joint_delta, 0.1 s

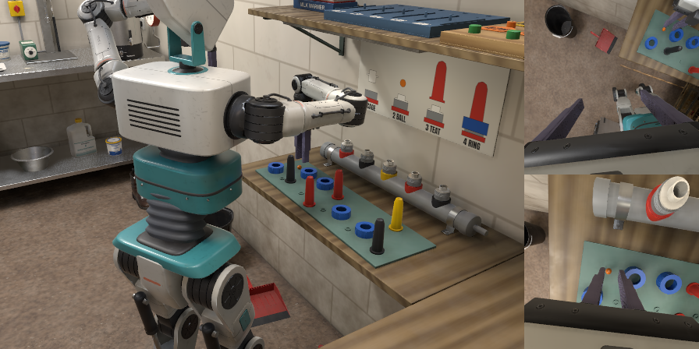R joints 82 20 -85 77 82 -91 84, 527 -91 56, 0 -1 -100, -46 -89 0, 30. L joints 145 47 -108 114 -48 97 -116, 328 197 325, 0 0 -100, 0 -100 0, 128. Torso joints 387. Base. Camera -879 -827 718, 76 49 -42, 54 -84 -1

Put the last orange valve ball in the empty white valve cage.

R492489498498493508509500
